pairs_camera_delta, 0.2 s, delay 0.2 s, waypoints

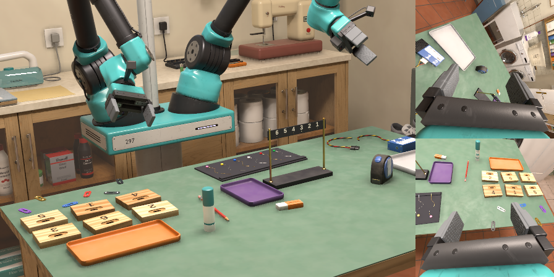R -199 -58 1836, 31 68 -66, -86 -11 -51, 94. L 436 -248 1923, 52 63 -58, -43 -39 -81, 94. Camera 1401, -5 -96 -27

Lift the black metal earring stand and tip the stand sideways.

L: position x=-6 y=+8 z=-3 grip=-34
